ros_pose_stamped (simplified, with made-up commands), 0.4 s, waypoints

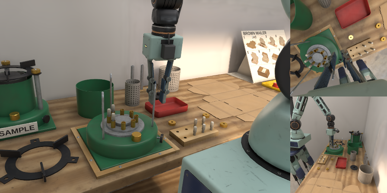R 420 -3 133, 3 -1 -100, -18 -98 0, 22. Base. Camera -112 361 398, 79 -48 -39, -50 -87 5
pose: {position: {x: 0.4197, y: -0.0032, z: 0.1325}, orientation: {x: 0.996, y: -0.092, z: 0.015, w: 0.001}}
gripper: {position: 0.0221}
base: {forward: 0.0000, left: 0.0000, turn_left: 0.000}

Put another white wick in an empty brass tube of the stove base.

pose: {position: {x: 0.3408, y: -0.0918, z: 0.0841}, orientation: {x: 0.998, y: -0.062, z: 0.001, w: 0.004}}
base: {forward: -0.0002, left: 0.0001, turn_left: 0.000}
